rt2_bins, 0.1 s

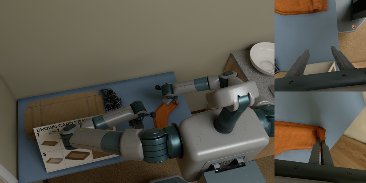R 588 -93 37, 25 -36 -90, 53 -72 44, 5. L 367 223 129, 0 0 -100, -100 0 0, 74. Base. Camera -306 437 1550, 55 -17 -82, -24 -97 4

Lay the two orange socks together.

0 126 131 128 119 122 128 255 128 128 128 128 128 128 108 128 128 128
